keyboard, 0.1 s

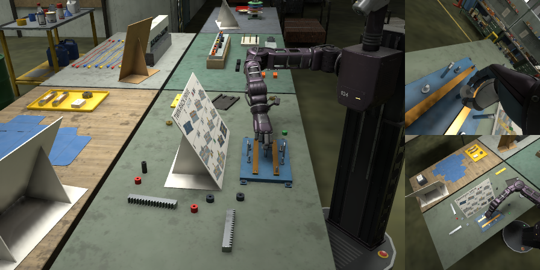R 217 672 1199, 1 100 -1, 12 -1 -99, 23, tips 13 19 104, 20 56 105, 5 53 105, -8 36 47, -18 35 43. Base. Camera 739, -1 46 89, 100 2 0

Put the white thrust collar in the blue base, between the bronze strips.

> f7 x15
